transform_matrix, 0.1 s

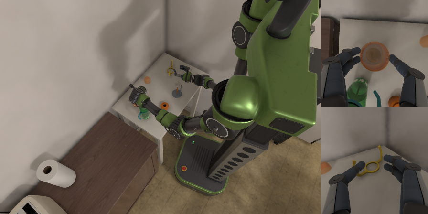R 454 -425 874, 83 -53 -18, -55 -83 -5, 42, tips 0 -30 145, 12 29 146, -12 29 146. L 637 -50 896, 45 -12 -89, -26 -97 0, 64, tips 0 41 146, 12 -39 147, -12 -39 147. Camera 158 570 2048, 21 -46 -86, -92 -39 -2
right matrix: 0.124 -0.549 0.827 0.454 -0.138 -0.835 -0.533 -0.425 0.983 -0.048 -0.179 0.874; gripper: 0.042; thumb: 0.000 -0.030 0.145; index: 0.012 0.029 0.146; middle: -0.012 0.029 0.146
left matrix: 0.856 -0.260 0.446 0.637 -0.230 -0.966 -0.120 -0.050 0.462 0.000 -0.887 0.896; gripper: 0.064; thumb: 0.000 0.041 0.146; index: 0.012 -0.039 0.147; middle: -0.012 -0.039 0.147

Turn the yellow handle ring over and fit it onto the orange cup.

right matrix: 0.175 -0.452 0.875 0.457 -0.118 -0.892 -0.437 -0.401 0.978 -0.027 -0.209 0.855
left matrix: 0.856 -0.260 0.447 0.637 -0.230 -0.966 -0.120 -0.050 0.463 0.000 -0.886 0.896; gripper: 0.055; thumb: 0.000 0.036 0.146; index: 0.012 -0.034 0.147; middle: -0.012 -0.034 0.147
